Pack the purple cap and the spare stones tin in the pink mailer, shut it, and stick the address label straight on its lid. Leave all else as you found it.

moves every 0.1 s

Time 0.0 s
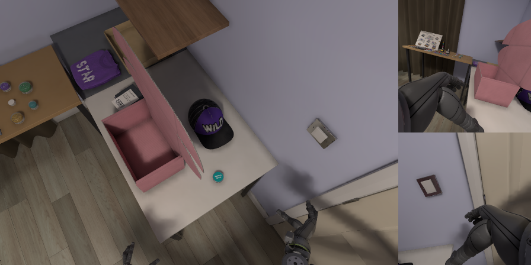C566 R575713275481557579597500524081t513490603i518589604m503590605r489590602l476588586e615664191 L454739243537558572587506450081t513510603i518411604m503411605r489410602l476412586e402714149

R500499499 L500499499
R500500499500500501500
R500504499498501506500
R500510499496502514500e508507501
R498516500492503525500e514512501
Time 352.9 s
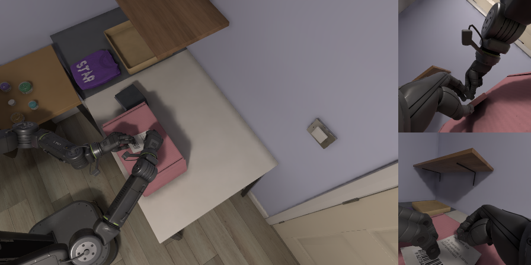C566 R448745353465574557555466577000t513535604i520543605m505541604r492534551l482533546e410721248 L432742343569567528443574465013t513474604i519448605m506448605r492466556l482467550e321746355

R497501500 L498502499498500502500
hold
L499499499
hold
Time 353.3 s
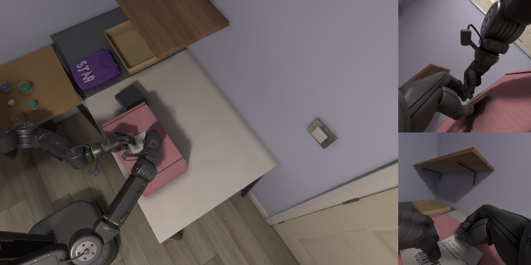C566 R447745354466574558555466576000t513535604i520543605m505541604r492534551l482533546e410722248 L432743342568568527441572463013t513474604i519448605m506448605r492466556l482467550e321746355

R499500499
R498505499
R497509499
R497511499
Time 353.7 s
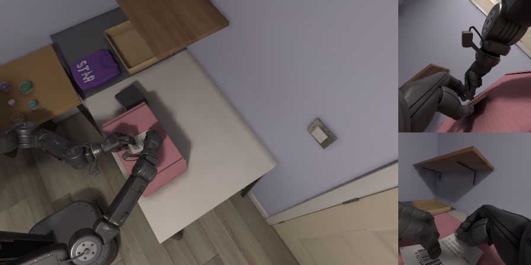C566 R447747354466574558555466576000t513535604i520543605m505541604r492534551l482533546e409722248 L432743342568568527441572463013t513474604i519448605m506448605r492466556l482467550e321746355

R498510499
R498506499
hold
R499502498499501500500
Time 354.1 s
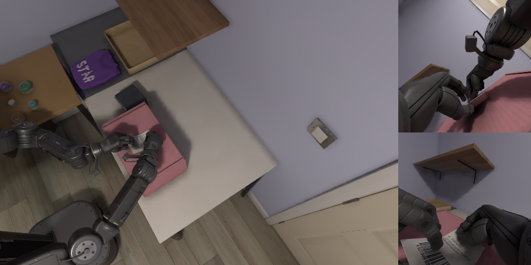C566 R447749354466574558555466576000t513535604i520543605m505541604r492534551l482533546e408724249 L432743342568568527441572463013t513474604i519448605m506448605r492466556l482467550e321746355

R499501498
R497496498 Lt499500501
R495491496
R488489491e509497482
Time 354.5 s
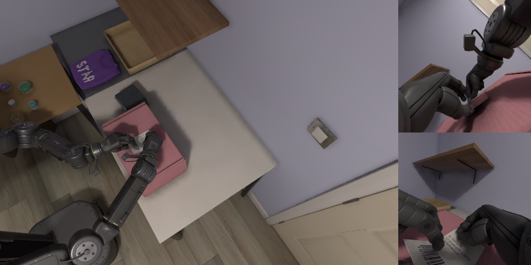C566 R446748353466575557556467576000t513535604i520543605m505541604r492534551l482533546e409723247 L432743342568568526441572463014t512474605i519448605m506448605r492466556l482467550e321746355

R481492487e510500474 Lt500499500
R482500488e507502478
R487506492
R494508496 Lt500500499
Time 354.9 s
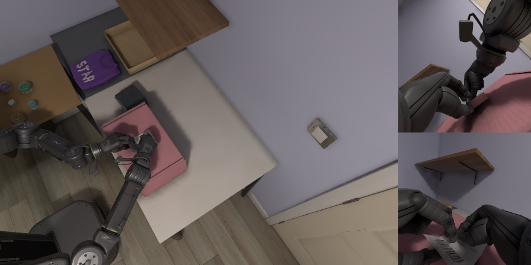C566 R442748350466575558556466576000t513535604i520543605m505541604r492534551l482533546e412724239 L432743342568568527441572463013t512474605i519448605m506448605r492466556l482467550e321746355

R497508499
R499506499
R498506499t500508497i499497498m500496499
hold
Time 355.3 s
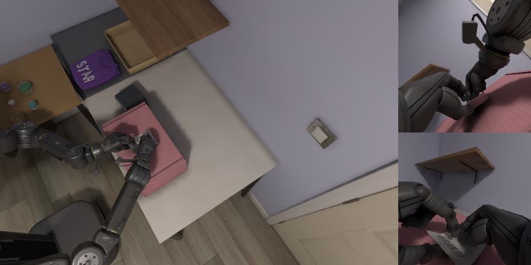C566 R441749350466574558556466576000t513536604i520543605m505541604r492534551l482533546e412725239 L432743342568568527441572463014t512475605i519448605m506448605r492466556l482467550e321746355

Rt500508498r500500501l500500501
hold
Rm500497499
Rt500509497i499496499
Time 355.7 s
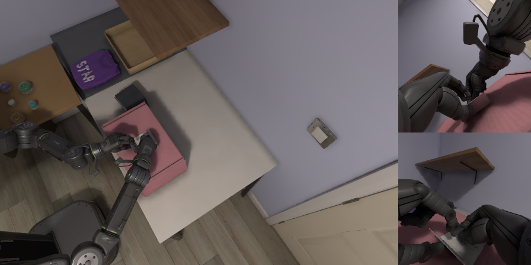C566 R441749349466574558556466576000t513537604i520543605m505541605r492534552l482533547e412725239 L432743342568568527441572463013t512474604i519448605m506448605r492466556l482467550e321746355

Rt501510496i499495498m500496498
Rt501511496i499494498m499495498
Rt501512495r500500499l500500499
Rt500509496i499495498m499496498r500500498l500500498
Rt499502499i499498499m500498500
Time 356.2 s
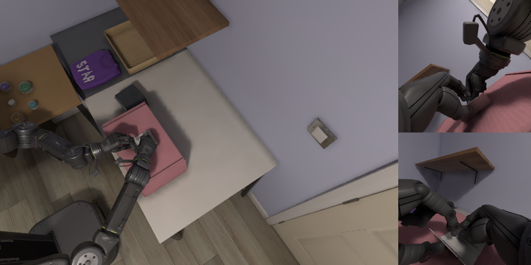C566 R441749349466574558555466576000t514538604i521543605m505541604r492534552l482533547e412725239 L432743342568568527441572463013t512474604i519448605m506448605r492466556l482467550e321746355

Rr500501498l500501499 L497500498
Rr500501500 L495500497
Rm500499500 L493500496
L492500495
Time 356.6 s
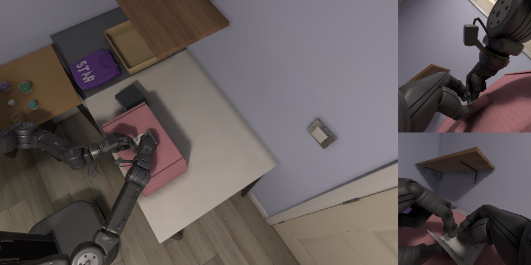C566 R441749349466574558555466576000t513537604i520544605m505541604r492535550l482534545e412725239 L430743341568568527442572463013t512474604i519448605m506448605r492466556l482467550e320746355

L492500495
Rm499499500 L492500495
Rt500503498l500500501 L492499495e497499502
L492499495
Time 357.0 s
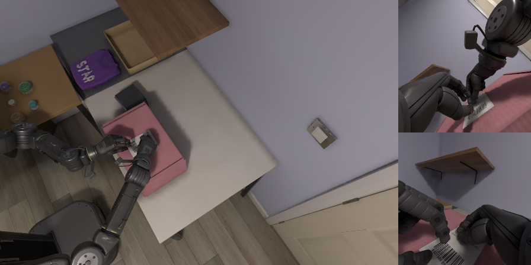C566 R441749349466574558555466576000t513537604i520544605m505542604r492535550l482534546e412725239 L428743340568568527441572463013t512474604i519448605m506448605r492466556l482467550e318747355

L492499495
Rt500503499 L493501495
L495500496
hold
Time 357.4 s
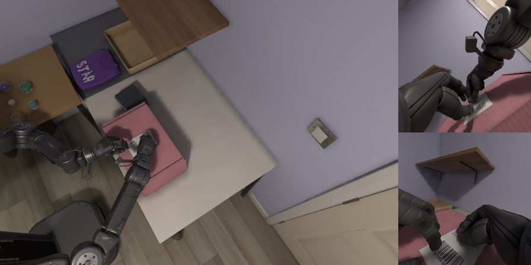C566 R441749350466574558555466576000t513536604i520543605m505542604r492535551l482534546e412725239 L425743338568568527442572463013t512474604i519448605m506448605r492466556l482467550e317748355

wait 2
Rm500498500
hold
R500502500t500504499 L497494502t500505500i500494500m500494500
R500497500499499501500 L492483505t500511500i500488500m500488500
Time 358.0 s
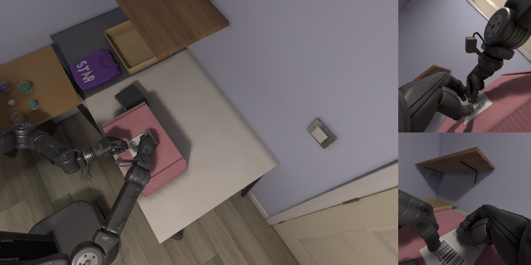C566 R441749350466574558555466576000t513536604i520543605m505541604r492535551l482534546e412725239 L425743338568568527441572463015t512475604i519447605m506447606r492466556l482467550e317747355

R506494503m500498500 L485474510t500516500i500483500m500484500
R515494509 L478471515499499498500t500518500i500482500m500482500
R516498511 L473474520497498496500t500519500i500482500m500482500e480492518
R509506508 L469481524496496495500t501518500i500482500m500482500e473494518
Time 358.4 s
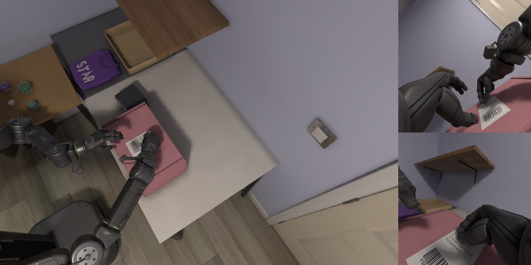C566 R445748352465574557555467577000t513536604i520544605m505541605r492535551l482534546e410723245 L419734343569568526443573462056t512495605i520426606m506426606r492466556l482467550e313745360

R502510503 L467488526495495494500t501516498i500487499m500484499e469496516
R500509500 L467491527495495493500i500493499
R499509499 L467493527495495493500t500505499i500497499
L468493528495495493500
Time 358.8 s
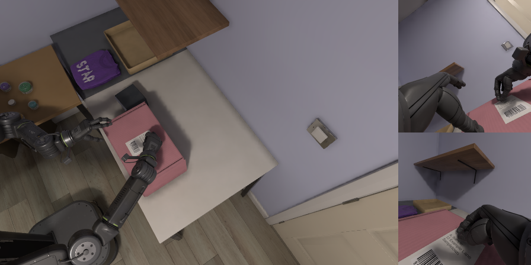C566 R446749353465574557555467577000t513537604i520544605m505541604r492535551l482534546e409723248 L407730352573564526451574454081t513510603i520413605m506410605r492466556l482467550e301744366

L468494528495495494500
Rt500503499 L468494528494495494500e462491510
R500504499m500499501 L470494526495495494500e464489510
R500497499 L474494523496496494500
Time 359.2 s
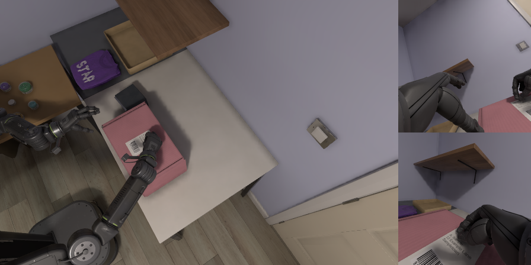C566 R446749353465574557555467577000t513537604i520544605m505541604r492535551l482534546e409723248 L396727362576560526460574446081t513511603i520411604m506410605r492466556l482467550e287741369

R492494494 L481495517497497496500
R477493484
R470498478 L495498502499499499500
R476505482
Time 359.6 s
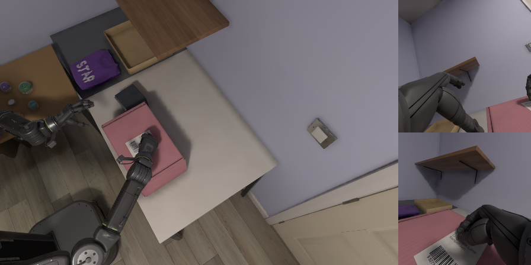C566 R441748350466575557555467577000t513536604i520544605m505541605r492535551l482534546e412724239 L391726367577558526464574443081t513511603i520411604m506410605r492466556l482467550e281739371

R488510490 L499498498
R496510498
hold
R499508500
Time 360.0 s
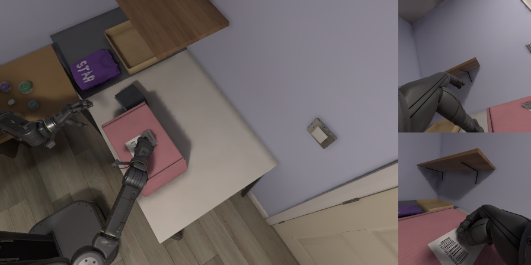C566 R438749347466574558555466576000t513536604i520544605m505542604r492535551l482534546e412726236 L391726367577558526464574443081t513511603i520411604m506410605r492466556l482467550e281739371

hold
Rt500504499
R499504500
R499497500m500497500
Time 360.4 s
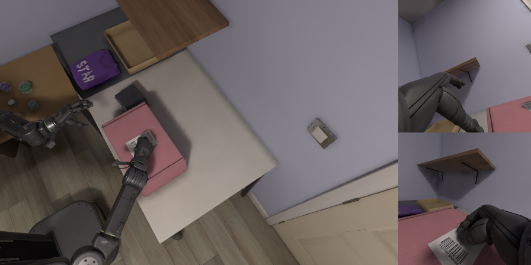C566 R438749347465574557555467576000t514537604i520544605m505542605r492535551l482534546e412726236 L391726367577558526464574443081t513511603i520411604m506410605r492466556l482467550e281739370

R491494494e506492490
R476493484e509492473
R470497479
R477505483
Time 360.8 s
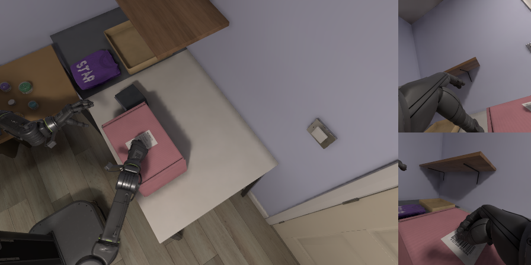C566 R432748343466575557555467577000t514536604i520544605m505541605r492535551l482534546e414724229 L391726367577558526464574443081t513511603i520411604m506410605r492466556l482467550e281739371

R489510492m499499499
R497509499t500503498
R499508500
hold
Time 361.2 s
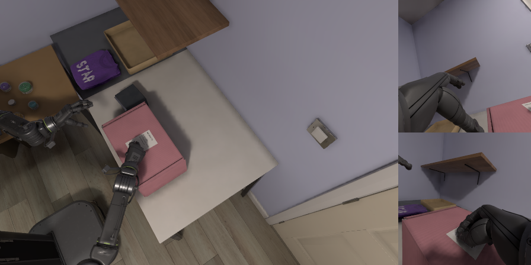C566 R430749342465574558555466576000t514536604i520544605m505542604r492535551l482534546e414725227 L391726367577558526464574443081t513511603i520411604m506410605r492466556l482467550e281739371

Rm500498500
hold
R500505500
R500499500
R500491500t500504499
R500482500
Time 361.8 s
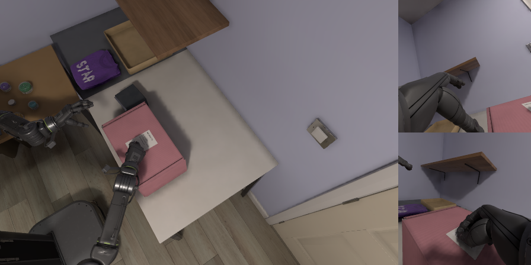C566 R430749342465575557555467577000t514536604i520544605m505541605r492535551l482534546e414724227 L391726367577558526464574443081t513511603i520411604m506410605r492466556l482467550e281739371

R499479499
R498485498
hold
hold
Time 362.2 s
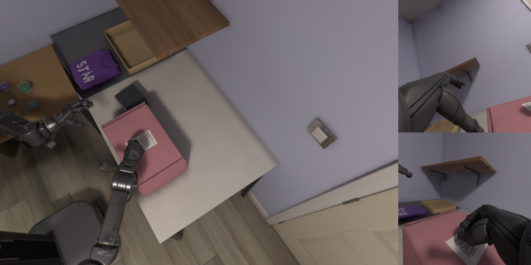C566 R430744342465575557555467577000t514536604i520544605m505541605r492535551l482534546e415722227 L391726367577558526464574443081t513511603i520411604m506410605r492466556l482467550e281739371

hold
hold
hold
R499490489t499499501i500502501m501503501r500499501l501499500
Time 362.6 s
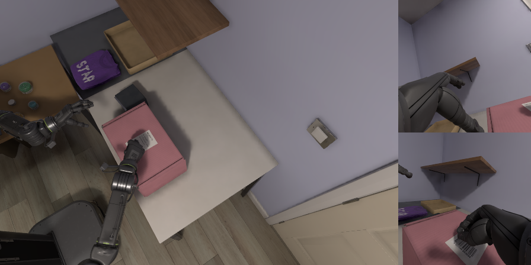C566 R430744342465574557555467577000t514536604i520544605m505541605r492535551l482534546e415722227 L391726367577558526464574443081t513511603i520411604m506410605r492466556l482467550e281739371

R499480478t499481503i502518503m501521504r500499502l501499502
R500475466502502499500t499461501i503535501m501541502r500498503
R499478459503503498500t500457498i500540498m500542499l500499502
R499485454506506498500i499529496m499528497r500500502e499495451
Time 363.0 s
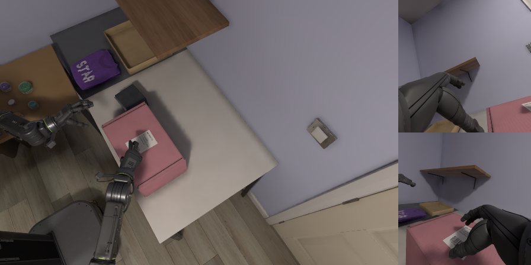C566 R430736331468574560557465574070t513499605i522581607m506582607r492533554l482533548e417720216 L391726367577558526464574443081t513511603i520411604m506410605r492466556l482467550e281739371

R499492452507507497500t500485497i497514497m499513497l500500502e494500448
R498496451509508497500r500500501
R497498450509509496500r500500501
R497499450509509496500
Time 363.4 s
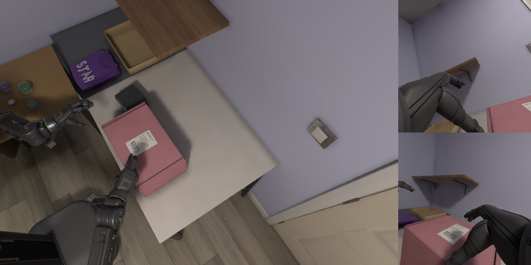C566 R431734316477569568562456565081t513490603i520589604m505589605r492533555l482533550e413721198 L391726367577558526464574443081t513511603i520411604m506410605r492466556l482467550e281739371

R497500451509509496500
R498500451509509496500
R498500452509509496500
R498500457508508497500
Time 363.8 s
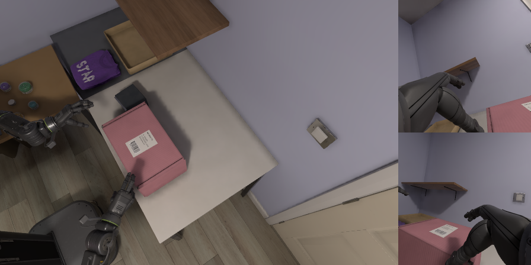C566 R431734298490561578566446551081t513490603i520589604m505589605r492534555l482533550e403726181 L391726367577558526464574443081t513511603i520411604m506410605r492466556l482467550e281739371

R498500464507507497500
R498500477
L499500500
hold
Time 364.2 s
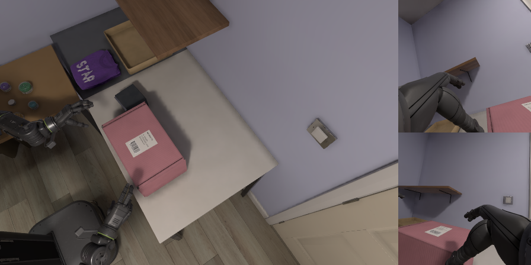C566 R430733290495558582567442545081t513490603i520589604m505589605r492534555l482533550e396728173 L391726367577558526464574443081t513511603i520411604m506410605r492466556l482467550e281739371

hold
hold
R499500499
hold
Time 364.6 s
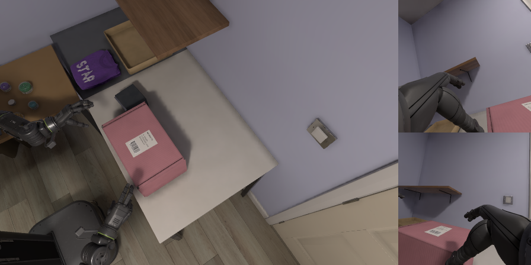C566 R430734290495558582568442545081t513490603i520589604m505589605r492534555l482533550e396728172 L391726367577558526464574443081t513511603i520411604m506410605r492466556l482467550e281739371

hold
hold
hold
hold
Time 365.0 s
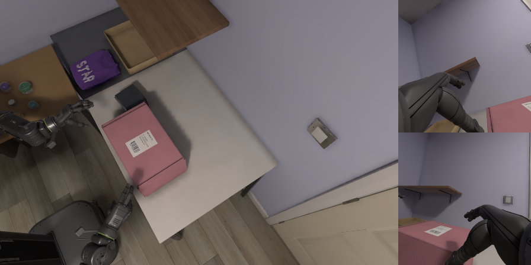C566 R430734290495558582568442545081t513490603i520589604m505589605r492534555l482533550e396728172 L391726367577558526464574443081t513511603i520411604m506410605r492466556l482467550e281739371

done
